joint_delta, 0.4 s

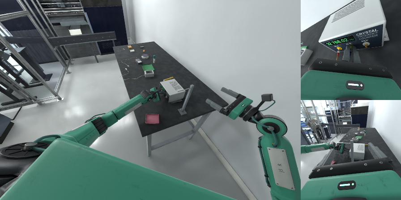R joints 11 35 -2 126 -102 47 -33, 564 -194 303, 64 77 -7, 77 -63 13, 110. L joints 36 23 -44 79 -144 29 -36, 778 103 40, 76 -47 -45, -65 -50 -58, 8. Torso joints 716. Camera 130 21 656, 65 19 -74, 28 -96 0

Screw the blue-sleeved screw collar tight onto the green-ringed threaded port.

R499500500501499500500500 L451473541515341457460512
